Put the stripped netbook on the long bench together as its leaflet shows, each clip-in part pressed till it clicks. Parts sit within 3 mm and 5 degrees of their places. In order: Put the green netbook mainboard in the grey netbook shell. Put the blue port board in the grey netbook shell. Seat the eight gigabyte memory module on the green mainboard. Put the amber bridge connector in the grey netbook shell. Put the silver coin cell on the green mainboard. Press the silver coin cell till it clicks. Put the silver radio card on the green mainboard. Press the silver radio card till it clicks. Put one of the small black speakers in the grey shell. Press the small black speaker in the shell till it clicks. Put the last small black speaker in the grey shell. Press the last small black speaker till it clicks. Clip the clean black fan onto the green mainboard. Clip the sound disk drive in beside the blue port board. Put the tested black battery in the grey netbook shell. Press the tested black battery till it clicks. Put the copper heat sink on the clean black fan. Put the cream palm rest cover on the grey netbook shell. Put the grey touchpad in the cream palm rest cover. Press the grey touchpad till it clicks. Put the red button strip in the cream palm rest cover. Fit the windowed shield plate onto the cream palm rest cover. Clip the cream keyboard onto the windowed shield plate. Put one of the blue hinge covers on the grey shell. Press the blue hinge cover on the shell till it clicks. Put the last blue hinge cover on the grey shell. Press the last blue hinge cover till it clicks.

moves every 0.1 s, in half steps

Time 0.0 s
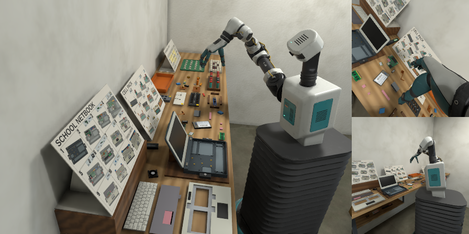C531 R557621593500600500403500474096t515488623i521606624m504606625r487607622l472604602e629616647

R500494496
Rm500498500
Ri498500500m500481499r500489501l500498501
Ri496500500m500456485r500458494l502476507
Ri495500500m502445462r502437467l506446496
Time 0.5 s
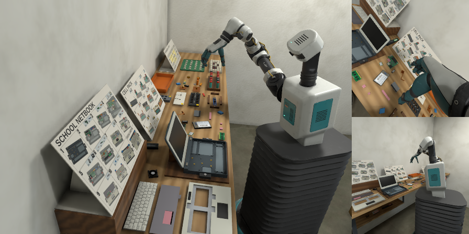C531 R557621593500600500403500474085t515488623i518605624m504571617r487576620l473588608e629616647

Rm502460457r503450448l507440468
Ri498500500m502483470l505463455
Rl501490465
Rm500499494l500500486
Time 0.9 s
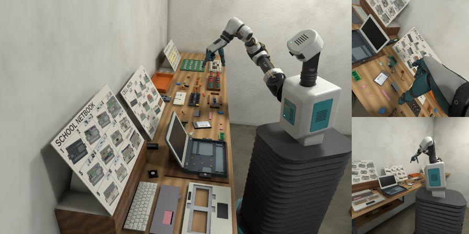C531 R557621593500600500403500474071t515488623i515605624m506543579r490539571l478538564e629616647

Rm500500495r500501495l500501494
hold
R497496497500496500500
R489500498503492501500
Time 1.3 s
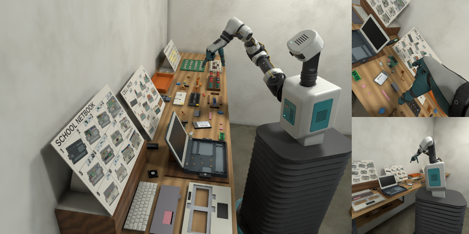C531 R556621593500600500404500473071t515488623i515606624m506543574r490540566l479539560e628617647

R478504498503486501500
R468510501504480500500
R461516499504474500500e454538496
R453526500504468500500e436558494
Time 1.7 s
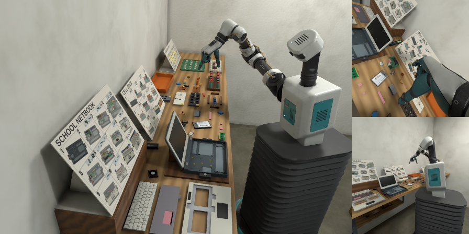C531 R550624594500600502409500460071t515488623i515606624m506543574r490540566l479539560e622622647

R446534499504464500500e430570490
R440544499504462500500e432572483
R437554496505458502500e432576478
R435564492503458503500
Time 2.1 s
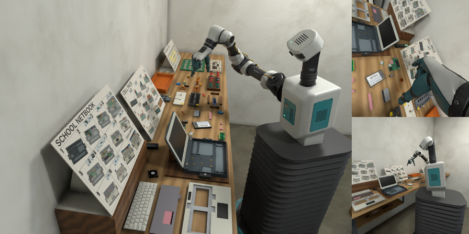C531 R540632594499600504420501440071t515488623i515606624m506543574r490540566l479539560e609635644

R436574490503456503500
R439582484503456501500
R446590480503458501500
R450596474501458502500
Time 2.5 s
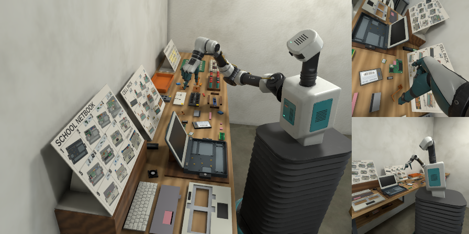C531 R527651591496600504443502418071t515488623i515606624m506543574r490540566l479539560e597652636

R458594473501460502500
R465590468498462501500
R473584467498468501500
R479576467498472501500
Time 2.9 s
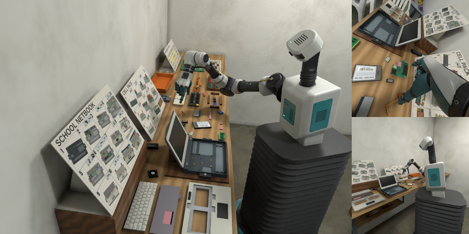C531 R520668586495600502463500407071t515488623i515606624m506543574r490540566l479539560e590665626

R487562471498476501500
R491548476498480501500
R496534482500486500500
R498518490
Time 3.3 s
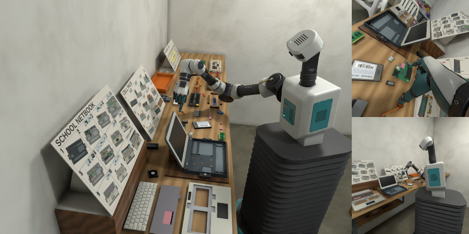C531 R518678581495600501475500403071t515488623i515606624m506543574r490540566l479539560e588673620

hold
hold
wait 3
R503492497
R505492496
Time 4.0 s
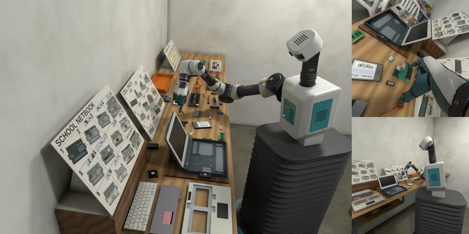C531 R518678581495600501475500403071t515488623i515606624m506543574r490540566l479539560e588674619

R505492496
hold
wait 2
R502498499
Re504496500
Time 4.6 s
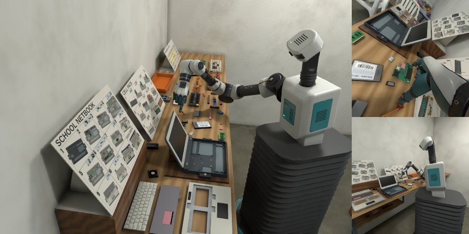C531 R518678581495600501475500403071t515488623i515606624m506543574r490540566l479539560e588673619

hold
Re509488497
Re511488494
Re514482493
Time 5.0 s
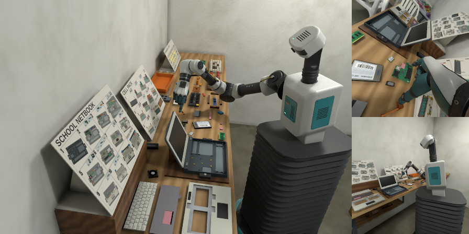C531 R518677581495600501475500403071t515488623i515606624m506543574r490540566l479539560e589672618

R504502499e514484493
Re515480490
Re517478487
Re517474487
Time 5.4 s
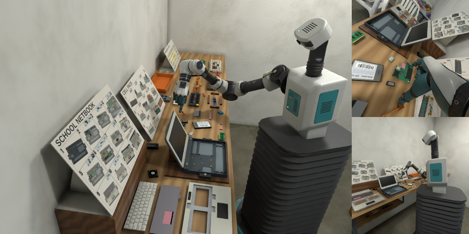C531 R518678581495600501475500403071t515488623i515606624m506543574r490540566l479539560e592668617

Re517474487
Re516474486
Re516472486
Re516470486
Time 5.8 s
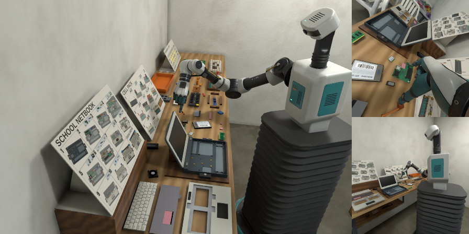C531 R518678581495600501475500403071t515488623i515606624m506543574r490540566l479539560e595663614

Re516468486
Re516468486
Re514468486
R501496497e512468487
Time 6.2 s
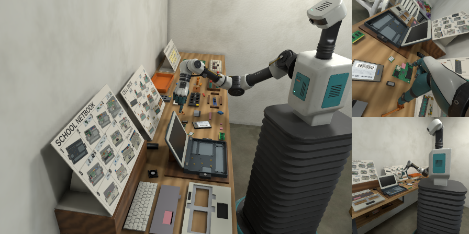C531 R518678581495600501475500403071t515488623i515606624m506543574r490540566l479539560e597657611

Re510466488
Re512466485
Re512464487
R504496499e511468489
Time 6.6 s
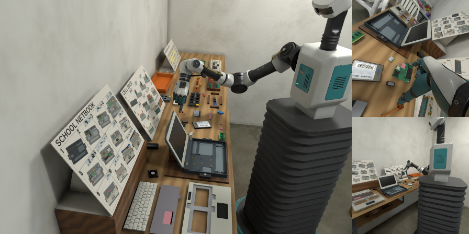C531 R518678581495600501475500403071t515488623i515606624m506543574r490540566l479539560e599651608

Re508472493
Re506478493
Re505480496
hold
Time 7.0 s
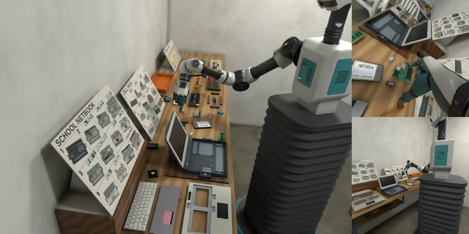C531 R518678581495600501475500403071t515488623i515606624m506543574r490540566l479539560e601647606

R502494499e502488499
hold
hold
hold
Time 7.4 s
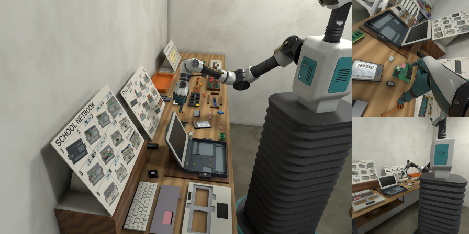C531 R518678581495600501475500403071t515488623i515606624m506543574r490540566l479539560e601646605

R503494497
hold
hold
B500499502
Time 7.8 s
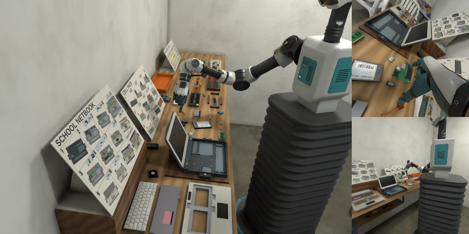C531 R518678581495600501475500403071t515488623i515606624m506543574r490540566l479539560e601646605

B502496513
B505490529
B508486542
B508485543
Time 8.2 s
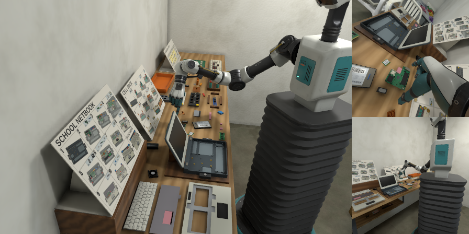C531 R511678571495600500484500401071t515488623i515606624m506543574r490540566l479539560e593646603

B506488533
hold
hold
hold
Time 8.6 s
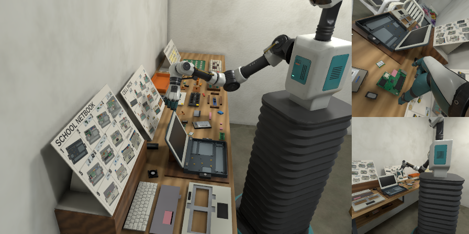C531 R508678567495600500488500401071t515488623i515606624m506543574r490540566l479539560e587646602

hold
hold
hold
hold
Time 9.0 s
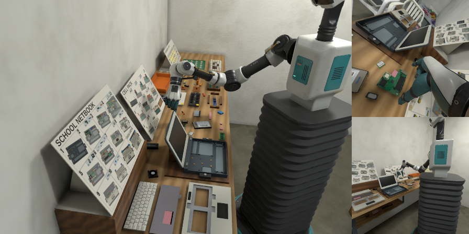C531 R508678567495600500488500401071t515488623i515606624m506543574r490540566l479539560e587646601

hold
hold
hold
hold
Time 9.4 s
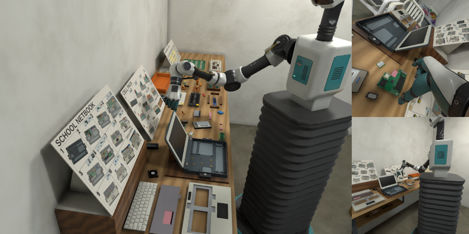C531 R508678567495600500488500401071t515488623i515606624m506543574r490540566l479539560e587646601

R502514499499500498500t500502501i500498501
R503536501500500496500t500512501i500489501
R503562501500500494500i500488501
R503576501500500494500t500513501i500488498
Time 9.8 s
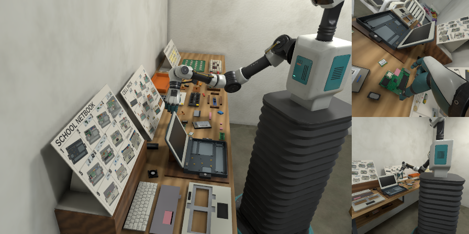C531 R508684567498600500488500401057t515497625i515595625m506543574r490540566l479539560e587647599

R503576501i500488488
R504562500t500503497i501486483
R504534500t500506493i501489486
R504512500500500500500t500510485i500497494
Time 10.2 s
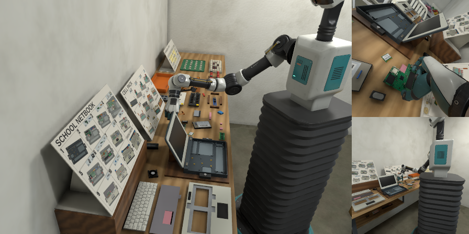C531 R508697568500600500488500401037t516508621i516577608m506543574r490540566l479539560e587649596

Rt501510484i500498498
Rt500508493i500497499
Rt500509503i502489497m500500498r500501498l500500498
R501498497t500501499i500499500m500501500r500500499l501500500
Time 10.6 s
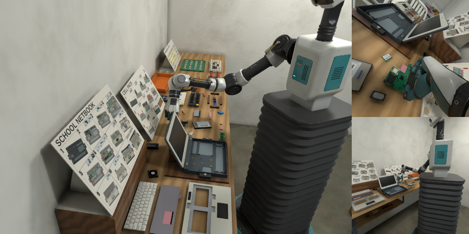C531 R508697568500600500488500401022t516520612i517570606m506543573r490540565l478539559e587649596

R501508497t500506495i500495499m500500499r500500499l500500499
R501520497502502499500t500498495i499506502m500500501r500500501l500500501
R501528497i499505501
R502528499
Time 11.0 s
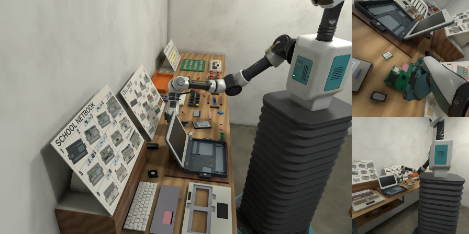C531 R508701567500600500487501401025t516519607i516575608m506543574r490540566l478539559e587649594

R502516499
hold
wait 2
R504498499
R504502499499498503500
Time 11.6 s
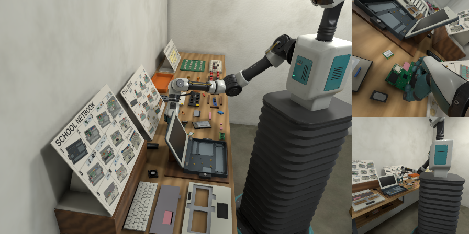C531 R508703567500600501487501401026t516518607i516576608m506543574r490540566l478539560e587649593

R504504500
R504506500
R504504500
R504506499
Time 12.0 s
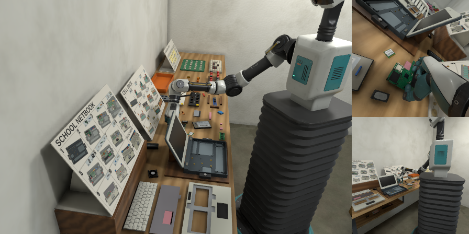C531 R508705568499600500488500401026t516518607i516576608m506543574r490540566l478539560e587650593

R501504497
R501504497
R502496499
hold
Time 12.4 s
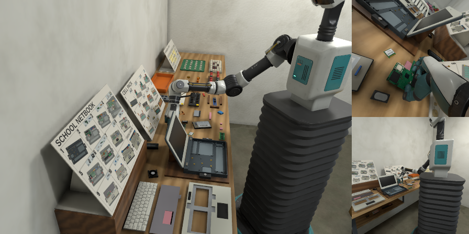C531 R508705567499600500488500401026t516518607i516576607m506543574r490540566l478539560e587650593

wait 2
R504496499i500500501
hold
Rt501505500i501495501
Ri501495500
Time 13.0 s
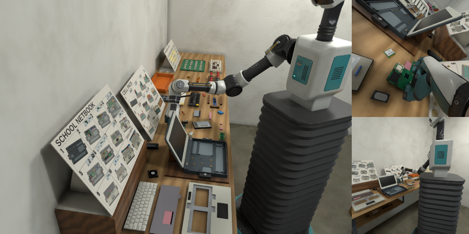C531 R508705567499600500488500401025t516519607i516575608m506543574r490540566l478539560e587650593

Ri501495500
Ri500495500
R502498499i500496500
Rt500498500i500499500
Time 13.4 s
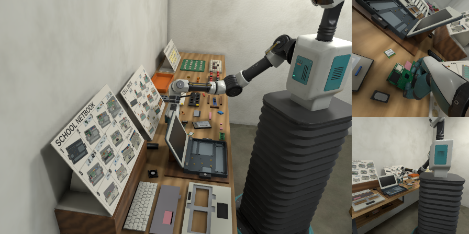C531 R508705567499600500488500401018t517523607i517569608m506543574r490540566l478539560e587650593

Rt499500499i500497499r500500499l500500499
Rt500501499i501496499m500500497r500500497l500500498
Rt500503499i501495499l501500497
Rt500503499m500500497r500500497
Rt500503499i500495499m500500497l500501498
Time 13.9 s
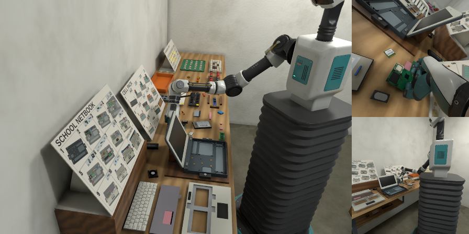C531 R508705567499600500488500401017t517523606i518568608m506544571r490540563l479539557e587650593

Rt500503499r500501498
Rt500504499i501494498m500500497r500501498l500501498
Rt500504498i501493497r500501498
Rt500505498i501492497m500501498r500501497l500501498
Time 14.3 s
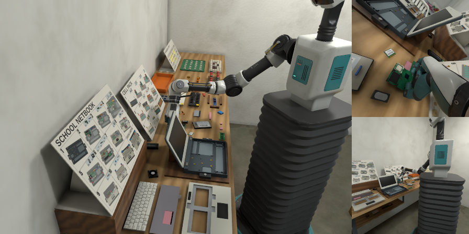C531 R508705568499600500488500401017t517524607i517568608m506544567r490541560l479541554e587650593

R504494499m500501498l500501498
R504478499t500506498i501491497m500501497r499501498
R506456498
R516426492500502500500i502491496m500500498r500501498l500500498
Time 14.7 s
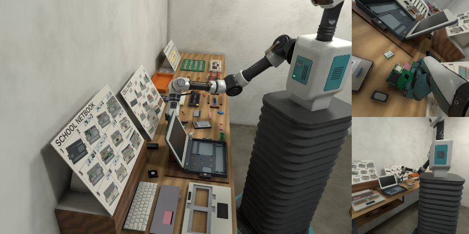C531 R508701567499600500488500401017t517524607i517568608m506545564r490542558l478542553e588650594

R535412480500504500500
R568428464500506500500
R596456447500508500500i501492496m500500499
R608476441499508498500
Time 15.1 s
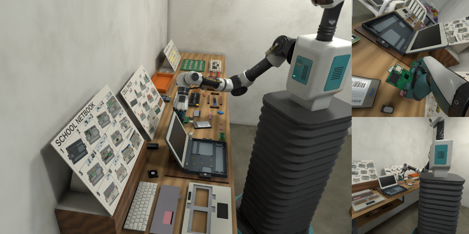C531 R521689560499600501483500401017t517524607i517567608m506545563r490543556l478541551e597653602

R606482441499508498500i501493497
R598484447499508498500t500505497
R593486446500510500500
R590484443500510500500
